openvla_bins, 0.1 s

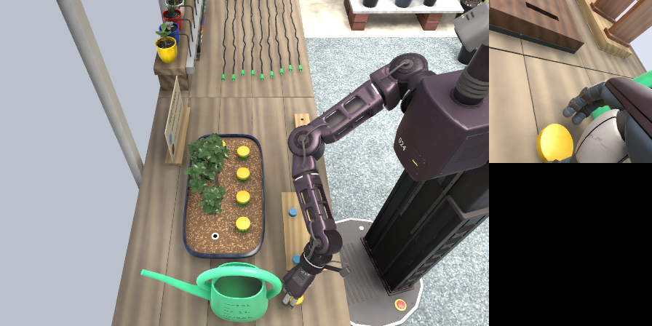R 145 365 1013, 1 60 80, -71 57 -42, 49, tips 13 9 105, 20 70 106, 6 70 105, -8 34 55, -18 33 50. Base. Camera 1060, -1 -60 -80

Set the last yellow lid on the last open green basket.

128 130 131 128 128 128 155 128 128 128 128 128 128 128 128 128 128 128 128 128 128 128 128 128 128
